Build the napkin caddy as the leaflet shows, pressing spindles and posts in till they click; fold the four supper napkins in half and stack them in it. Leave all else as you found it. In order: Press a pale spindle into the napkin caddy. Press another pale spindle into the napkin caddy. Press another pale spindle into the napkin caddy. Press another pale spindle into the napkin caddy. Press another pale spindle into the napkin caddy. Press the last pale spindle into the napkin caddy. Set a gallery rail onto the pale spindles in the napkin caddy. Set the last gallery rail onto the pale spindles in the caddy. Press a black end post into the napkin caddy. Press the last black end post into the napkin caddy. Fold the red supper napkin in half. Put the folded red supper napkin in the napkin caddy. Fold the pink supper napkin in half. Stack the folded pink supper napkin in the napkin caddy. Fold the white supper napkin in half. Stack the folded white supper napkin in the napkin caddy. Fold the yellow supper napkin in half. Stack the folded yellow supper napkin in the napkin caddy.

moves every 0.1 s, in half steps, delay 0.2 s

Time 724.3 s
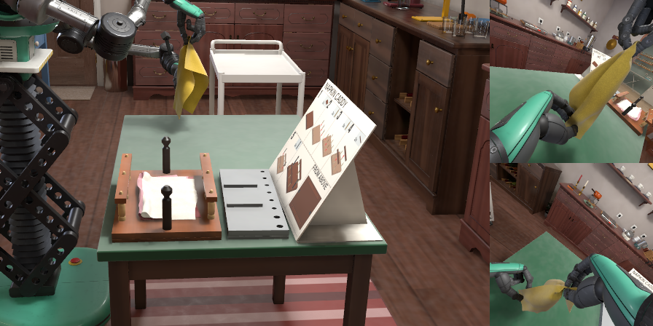C520 R461586755499600504598501519000t513535625i521548621m504550621r490538559l479537555e424574672 L452629768482547414402500521000t512462624i521447623m504446622r490462558l479463555e359599824

hold
hold
hold
hold
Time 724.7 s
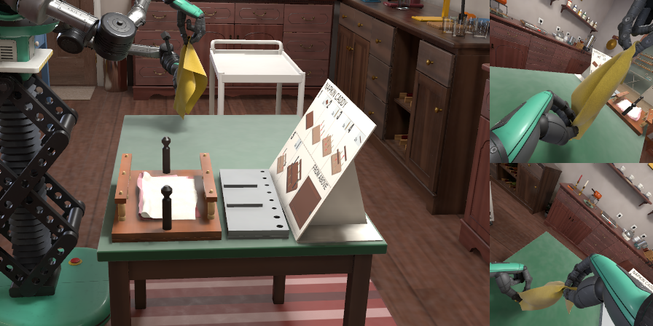C520 R461586755499600504598501519000t513535625i521548621m504550621r490538559l479537555e424574672 L452629768482547414402500521000t512465625i521452621m504450621r490462558l479463555e359599824

hold
hold
hold
hold
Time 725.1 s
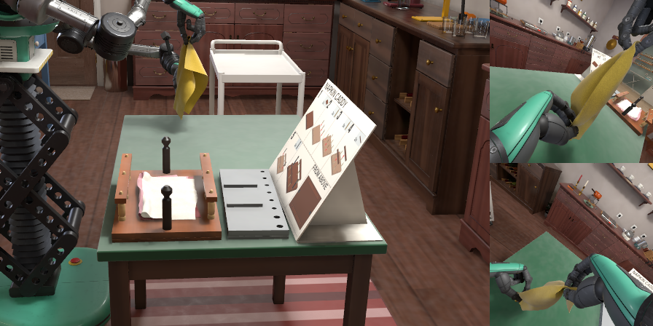C520 R461586755499600504598501519000t513535625i521548621m504550621r490538559l479537555e424574672 L452629768482547414402500521000t512465625i521452621m504450621r490462558l479463555e359599824

hold
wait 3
R504502500 L506504504501498502500
R505502497499498498500 L505502506503498501500
R505502497 L506500508506498499500
